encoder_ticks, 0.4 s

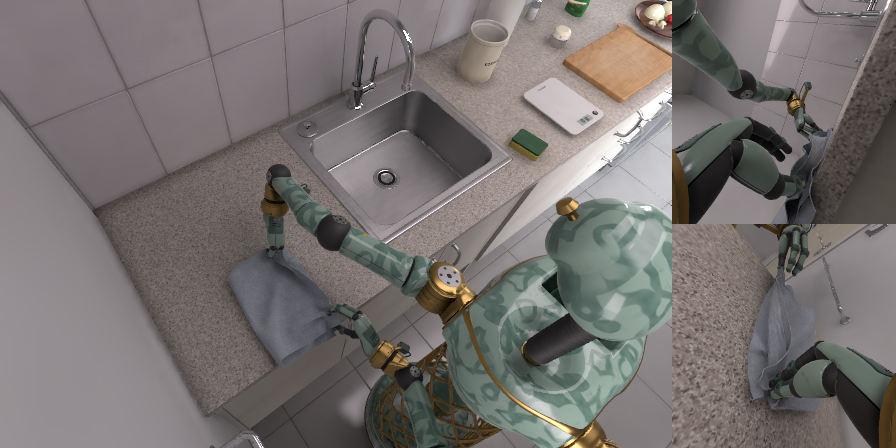R joints 107 57 -73 43 -92 106 20, 252 -536 931, 22 -13 -97, 50 87 0, 0, tips 12 35 106, 19 42 106, 3 41 106. L joints 63 -19 67 89 -46 43 -87, 231 -300 942, 40 -76 -52, 14 61 -78, 30, tips 13 -18 104, 18 -61 105, 3 -61 105. Torso joints 685. Camera 453 -81 1867, -35 -39 -85, -80 60 5
3261,2699,1215,2540,997,3248,2275,0,12,35,106,19,42,106,3,41,106,2763,1833,2811,3058,1525,2532,1057,30,13,-18,104,18,-61,105,3,-61,105,685

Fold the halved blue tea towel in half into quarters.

3264,2698,1212,2539,996,3250,2277,0,14,52,100,17,32,102,4,36,103,2792,1944,2799,3239,1541,2592,1006,30,13,-18,104,18,-61,105,3,-60,105,683
